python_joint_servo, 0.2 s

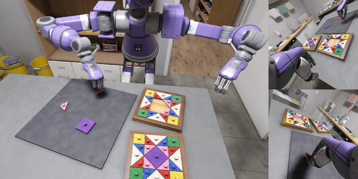R joints 117 74 -89 137 72 -55 26, 416 -164 67, 0 -1 -100, 75 67 -1, 1, tips 15 35 125, 16 59 126, 7 44 69, -10 41 61. L joints 32 82 19 103 104 -79 -29, 446 404 151, 0 0 -100, -76 65 0, 25, tips 15 -27 124, 21 -67 125, 4 -67 125, -12 -67 122. Torso joints 366. Base. Camera 1040 86 638, -74 -8 -67, -11 99 1
right.servo_j([2.036, 1.296, -1.551, 2.387, 1.252, -0.959, 0.448])
right.gripper.move(0.001)
right.move_thumb(0.015, 0.035, 0.125)
right.move_index(0.016, 0.059, 0.126)
right.move_middle(0.007, 0.044, 0.069)
right.move_ring(-0.010, 0.041, 0.061)
left.servo_j([0.554, 1.424, 0.336, 1.789, 1.810, -1.372, -0.501])
left.gripper.move(0.025)
left.move_thumb(0.015, -0.027, 0.124)
left.move_index(0.021, -0.067, 0.125)
left.move_middle(0.004, -0.067, 0.125)
left.move_ring(-0.012, -0.067, 0.122)
torso.move(0.366)
base.move(0.000, 0.000, 0.000)

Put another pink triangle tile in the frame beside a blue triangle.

right.servo_j([2.033, 1.106, -1.550, 2.398, 1.115, -1.035, 0.693])
right.gripper.move(0.000)
right.move_thumb(0.016, 0.041, 0.123)
right.move_index(0.017, 0.053, 0.124)
left.servo_j([0.555, 1.424, 0.337, 1.788, 1.811, -1.372, -0.501])
left.move_middle(0.004, -0.066, 0.125)
